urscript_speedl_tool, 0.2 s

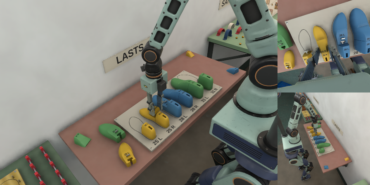R 13 641 649, 0 100 0, 73 0 69, 36. Base. Camera 724, -6 64 76, 100 10 0

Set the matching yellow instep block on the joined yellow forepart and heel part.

speedl(in_tool([-0.020, -0.003, 0.029, 0.03, -0.04, 0.02]), a=5)
rq_move(215)
set_base([0.000, 0.000, 0.00])
